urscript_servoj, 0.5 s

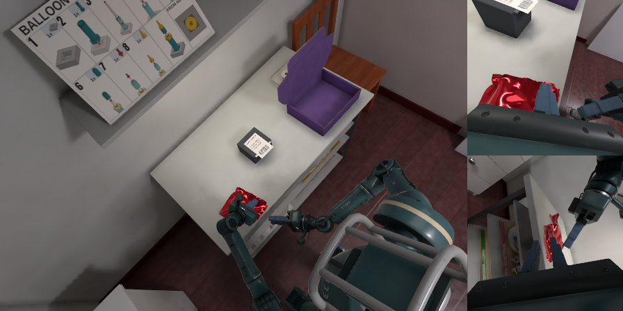R joints 29 41 -87 111 -55 -44 18, 412 -34 29, 82 52 -24, 28 0 96, 21. L joints 29 -1 -21 80 48 -82 123, 511 -37 59, 11 -71 -69, -99 -15 -1, 0. Torso joints 382. Base. Camera 162 118 1247, 43 -19 -88, -71 -67 -20
servoj([0.5050, 0.7120, -1.5249, 1.9293, -0.9538, -0.7610, 0.3118]) # right
rq_move(206) # right
servoj([0.5000, -0.0200, -0.3588, 1.3931, 0.8440, -1.4260, 2.1441]) # left
rq_move(255) # left
set_torso([0.382])
set_base([0.000, 0.000, 0.0000])

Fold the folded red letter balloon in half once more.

servoj([0.5130, -0.0119, -0.3326, 1.3869, 0.8636, -1.4273, 2.1400]) # left
rq_move(254) # left
